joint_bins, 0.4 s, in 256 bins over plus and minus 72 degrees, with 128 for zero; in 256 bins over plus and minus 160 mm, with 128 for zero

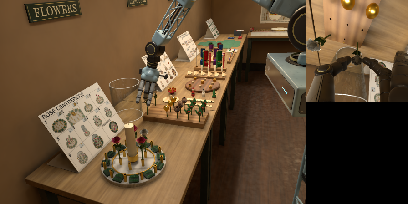R joints 49 61 20 88 -19 23 -118, 734 -422 159, 26 2 -97, -8 100 0, 32, tips 0 -29 176, 30 114 166, 0 26 178, -30 117 164. Torso joints 732. Camera 377 817 692, 23 -88 -41, -97 -22 -7

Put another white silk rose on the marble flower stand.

119 118 124 135 131 128 141 26 128 128 128 128 126 129 128 128 128 128 129 128 128
